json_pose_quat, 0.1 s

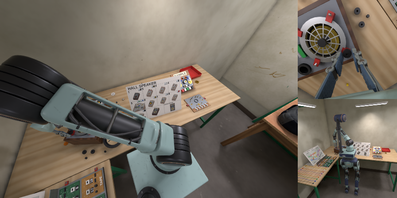R 382 461 956, 1 1 -100, -87 49 0, 28. Base. Head -24 52. Camera -11 104 1549, 56 -25 -79, -41 -91 0
{"arm": {"position": [0.382, 0.461, 0.956], "rotation": [0.006, -0.504, 0.863, 0.002], "gripper": 0.028}, "base": [0.000, 0.000, 0.000], "head": [-0.420, 0.909]}

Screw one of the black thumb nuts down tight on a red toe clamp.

{"arm": {"position": [0.381, 0.459, 0.955], "rotation": [0.003, -0.508, 0.862, 0.001], "gripper": 0.038}, "head": [-0.419, 0.908]}
